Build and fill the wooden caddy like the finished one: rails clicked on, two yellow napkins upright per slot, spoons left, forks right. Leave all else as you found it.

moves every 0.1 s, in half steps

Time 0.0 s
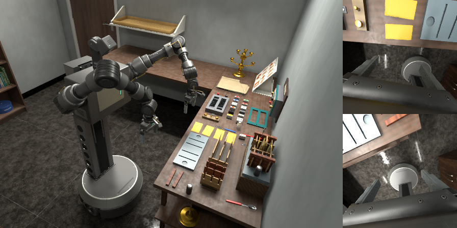C536 R480721488500600500446500416110e437609465 L547730582500600500446500416110e520626627

hold
L500482500
L500454500
L499422499
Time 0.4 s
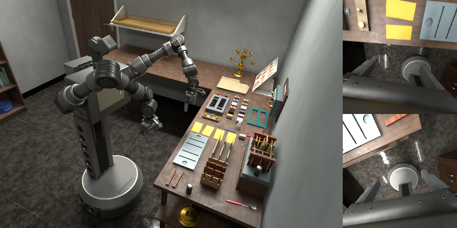C536 R480721488500600500446500416110e437609465 L547725582500600500446500416110e519624628

L497398500
L499402499
L500426500
L500460500
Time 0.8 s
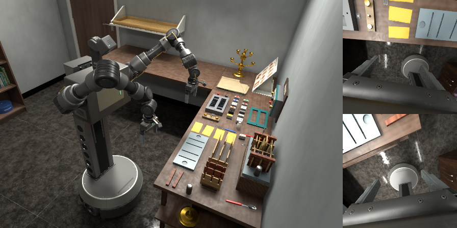C536 R480721488500600500446500416110e437609465 L546707582500600500446500416110e512615629

hold
hold
hold
hold
B500500499
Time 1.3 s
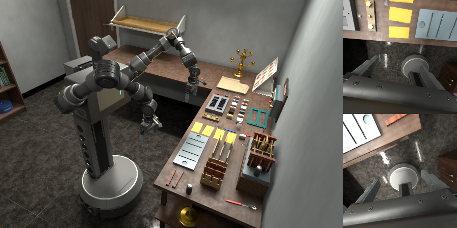C536 R480721488500600500446500416110e437609465 L547706582500600500446500416110e512614629

B500500495
B500500486
B500500475
R497500497 L499498496 B500500464
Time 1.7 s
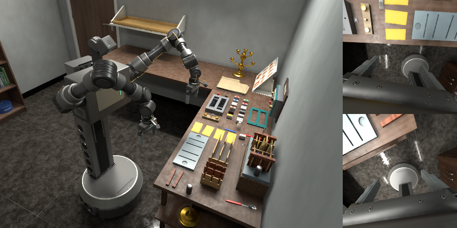C536 R477721485500600500442500419110e434609463 L548706575499600500442500418110e514614625

B500500455
L499498496 B500500448
R499500499 B500500440
B500500432
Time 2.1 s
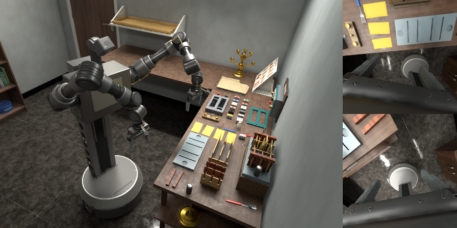C536 R464721472500600500430500429110e419609458 L548706549500600500430500428110e522614606

R499500499 L500500497 B500500427
B500500421
B500500418
R497500500 B500500415
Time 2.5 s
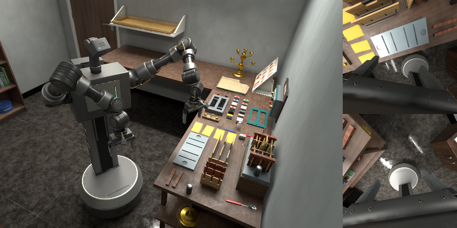C536 R443721457500600500416500446110e397609453 L542706513500600500416500446110e530614575

B500500414
B500500414
B500500414
B500500417
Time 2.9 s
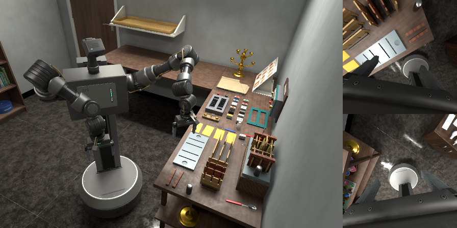C536 R417721447500600500405500468110e371609455 L527706478500600501405500468110e530614541

B500500419
B500500424
B500500430
B500500436
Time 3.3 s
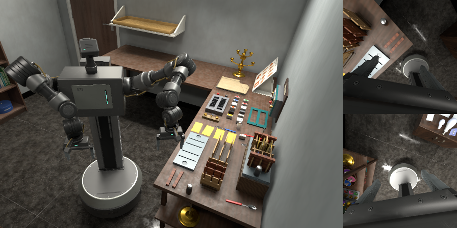C536 R395721444500600500401500487110e349609461 L509706453500600501401500486110e523614511

B500500444
B500500452
R503498500 L501500501 B500500461
L503500503 B500500471
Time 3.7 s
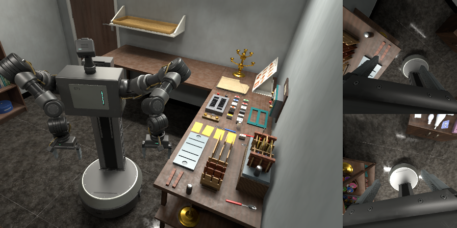C536 R378721444500600500400500502110e336609468 L492706436500600501400500501110e515614492

B500500481
L503500503
R503500500 L503500503
hold
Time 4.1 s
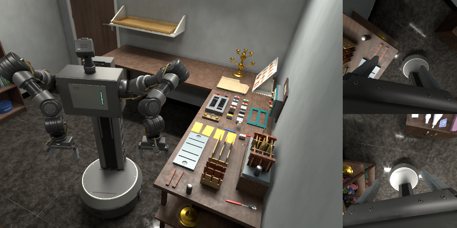C536 R375721444500600500400500504110e333609470 L489706434500600501400500504110e513614488

R501500501
hold
hold
hold
R500508500e500508500 L500508500e500508500
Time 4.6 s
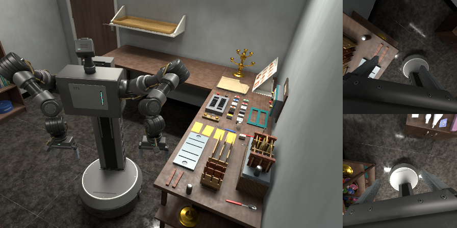C536 R375721444500600500400500504110e333609470 L490706434500600501400500504110e513614488

R500522500e500524500 L500522500e500524500
R500538500e500538500 L500538500e500538500
R500542500e500544500 L500542500e500544500
R500536500e500536500 L500536500e499536501
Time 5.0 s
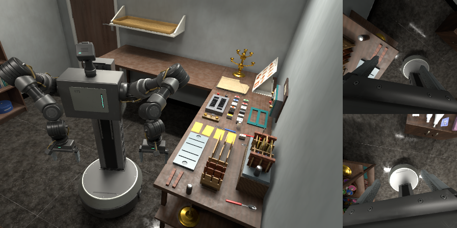C536 R376728444500600500400500504110e333616469 L490713434500600501400500504110e513620488

R499522501e499522501 L500522500e499522501
R499506501 L499506501e500508500
hold
hold
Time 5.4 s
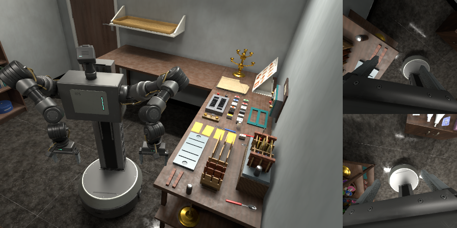C536 R375730444500600500400500504110e333618470 L490715434500600500400500504110e513623488

hold
hold
L525506506500516500460
L552512511500534500460
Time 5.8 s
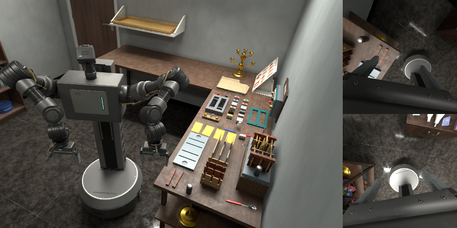C536 R375731444500600500400500504110e333618470 L493716435500600501401500511110e513623489

L582520516500552500460
L599524519500564500460
L606526521500570500460
R500500500 L606524521499570499460
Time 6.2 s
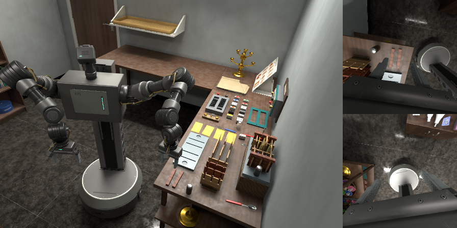C536 R376730444500600500400500504110e333618470 L512721439499600500415499552054e521627495

L606524521500570497469
L606524521500570497500
L607524519500572500500
L606526521500570500500
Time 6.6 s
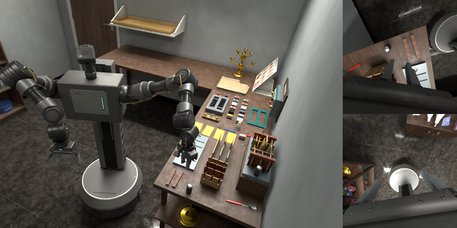C536 R375731444500600500400500504110e333618470 L534726443499600500450499587030e526630500

L606526521500570497500
L606524521500570497500
L606524521499570499500
L603524521499570499500
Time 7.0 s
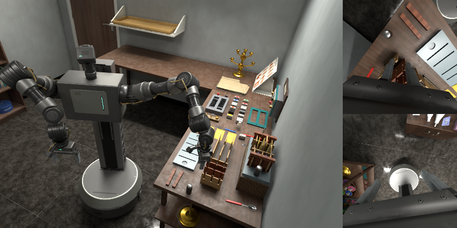C536 R375731444500600500400500504110e333618470 L555731447499600500496500600030e529634501

L601524519499568499500
L596524519500564497500
L576518516501550499500
L551512510500536500500
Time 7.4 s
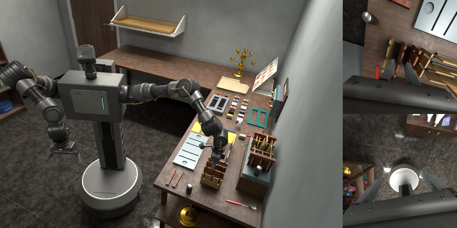C536 R376731444500600500400500504110e333618470 L573736451500600501536500593030e530640497

L525504503499518499500
hold
L500498500
L499498501500500500500
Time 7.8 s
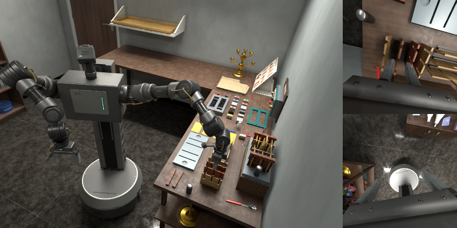C536 R375730444500600500400500504110e333618470 L575736451500600500541500591030e530641496

hold
hold
L499524499
L497546497
L497558497
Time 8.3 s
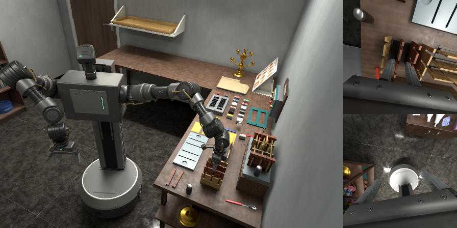C536 R375730444500600500400500504110e333619470 L575740451500600500541500591030e531644495

L499550496
L499530499
hold
hold
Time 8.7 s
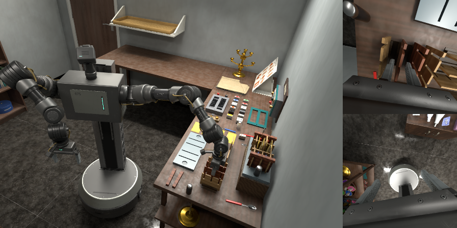C536 R376731444500600500400500504110e333618470 L575747451500600500541500591030e532648494

L499498501500500500470
L500500500
hold
hold
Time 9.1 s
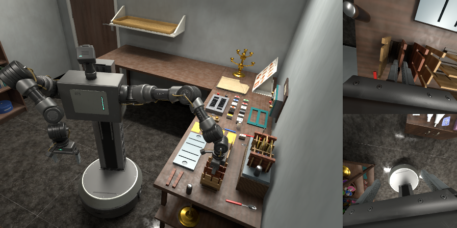C536 R376731444500600500400500504110e333619470 L575747451500600500541500591006e532648494

hold
hold
hold
hold
L499476501
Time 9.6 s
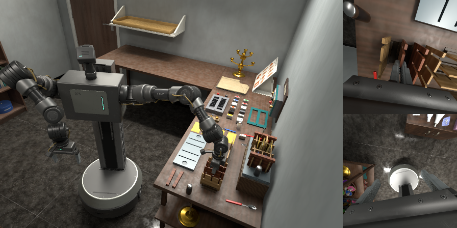C536 R375731444500600500400500504110e333619470 L575747451500600500541500591005e532648494

L497450506
L485424519
L469412535
L456402550
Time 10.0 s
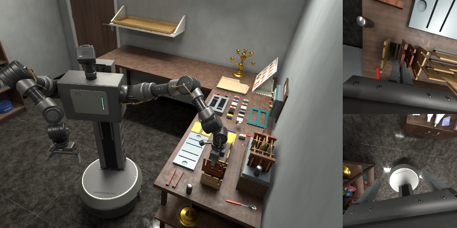C536 R375731444500600500400500504110e333619469 L571732455500600500541500591005e530637500

L448404561
L436422578
L426450587e482430603
L420490596e491454600
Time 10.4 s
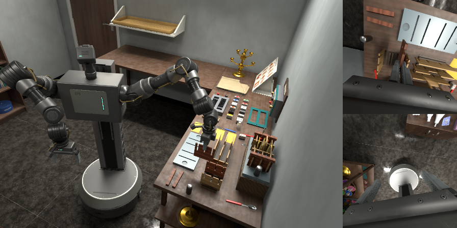C536 R375731444500600500400500504110e333619469 L558718470500600499541500591005e527621519

L421526594
L427562583
L439582569
L453582553
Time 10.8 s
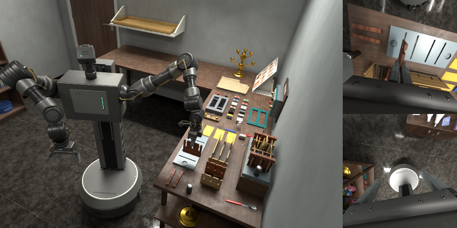C536 R375730444500600500400500504110e333619469 L545729485500600500541500591005e529621534

L468568536500498500500
L481552521
L490536510
L497520503
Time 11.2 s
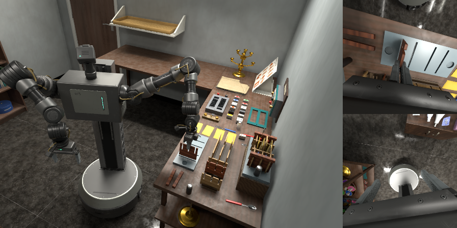C536 R375730444500600500400500504110e333618469 L540741490500600500540500592005e534627536

hold
hold
hold
hold
hold
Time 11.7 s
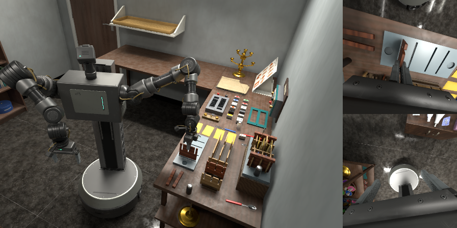C536 R375731444500600500400500504110e333618469 L541741490500600500540500592005e534628535

hold
L499500499500502503500
L497500497503502509500
L497502497504502510500
L499508499
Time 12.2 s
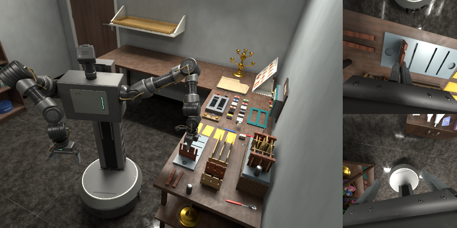C536 R375730444500600500400500504110e333618469 L540742490496600502541500591005e535629535

L500510500
L503508500
L506504497
L504502499499500499500
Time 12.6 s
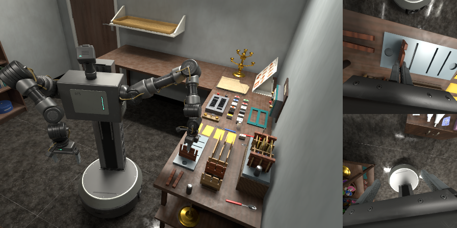C536 R375730444500600500400500504110e333618469 L541743490495600502541500591005e535630534

L500504500496500496500
L496506501496500493500
L493506501496500493500
L496508501
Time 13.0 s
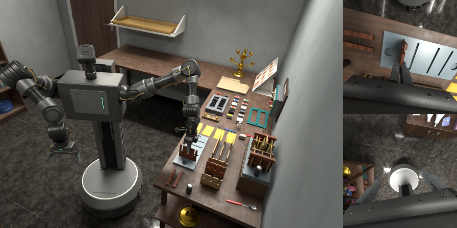C536 R375730444500600500400500504110e333618469 L540744490499600500541501591005e536631535

L496510501
hold
hold
L496504496509500497500
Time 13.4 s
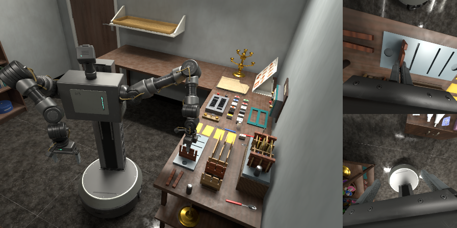C536 R375730444500600500400500504110e333618469 L540745490500600499541501591005e536631535

L495504491514500495500
L495504489516500493500
L493504490514500495517
L496504493509500497500
